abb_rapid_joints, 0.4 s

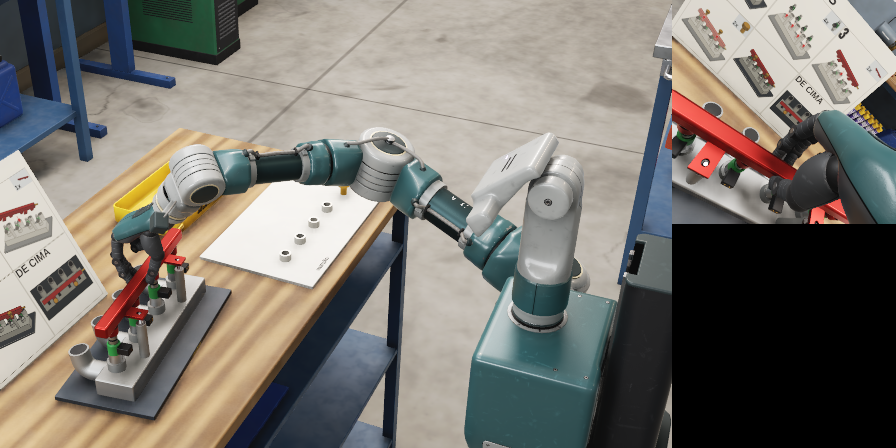R joints 108 19 -92 71 78 -73 47, 686 9 146, 1 0 -100, 99 12 1, 16, tips 15 32 124, 24 63 126, 6 63 125, -10 43 56, -22 42 51. Torso joints 511. Base. Camera -80 1056 1053, 32 -78 -54, -92 -38 1
MoveAbsJ [108.2,18.8,-91.7,70.5,77.8,-73.3,47.3], vmax, fine, tool0;
g_MoveTo 15.8;
Set_thumb [14.5,32.1,124.1];
Set_index [23.6,62.7,125.8];
Set_middle [5.7,63.1,125.3];
Set_ring [-10.1,42.5,56.0];
Set_little [-22.0,42.0,50.9];
Set_torso [511.4];
Set_base [0.0,0.0,0.0];

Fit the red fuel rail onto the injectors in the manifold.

MoveAbsJ [108.3,19.1,-91.6,71.6,77.6,-73.5,48.0], vmax, fine, tool0;
g_MoveTo 0.8;
Set_thumb [19.2,64.5,108.5];
Set_index [20.3,43.1,118.6];
Set_middle [5.5,48.2,117.3];
Set_ring [-10.6,42.0,56.6];
Set_little [-21.6,42.0,50.8];
Set_base [0.0,0.1,0.0];
